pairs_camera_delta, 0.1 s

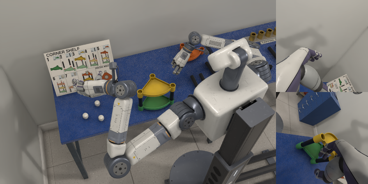R 242 -137 1850, -26 48 84, -46 71 -54, 35, tips 15 22 124, 24 72 125, 6 73 125, -10 40 66, -21 39 59. L -218 -63 1306, -37 -39 84, 91 -34 24, 96, tips 15 12 123, 21 -106 124, 4 -106 125, -13 -107 122, -28 -104 102. Base. Camera 1632, -3 -58 -81

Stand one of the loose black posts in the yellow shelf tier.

R: position x=+53 y=+16 z=+30 rotation rx=+2.1 ry=+8.7 rz=+12.8 grip=+3 thumb thumb_x=+0 thumb_y=-3 thumb_z=+0 index index_x=+0 index_y=+2 index_z=+0 middle middle_x=+0 middle_y=+0 middle_z=+1 ring ring_x=+0 ring_y=+0 ring_z=+1 little little_x=+0 little_y=+0 little_z=+1 | L: position x=+0 y=+0 z=+0 rotation rx=+0.0 ry=+0.0 rz=-0.1
